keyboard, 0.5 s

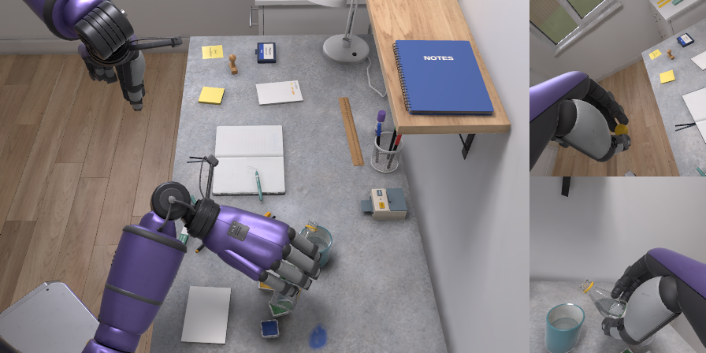R 71 1113 701, 54 84 10, 73 -40 -55, 49, tips 27 43 217, 36 118 219, 7 118 219, -22 117 213, -48 119 191. L -332 918 1056, 0 100 0, 30 0 -95, 19, tips 26 -59 217, 41 -105 219, 10 -104 218, -18 -75 98, -39 -73 89. Camera 1995, -1 76 65, 100 1 0

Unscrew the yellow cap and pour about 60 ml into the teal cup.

R> d2 f1 s3 k1 x15 L> x15
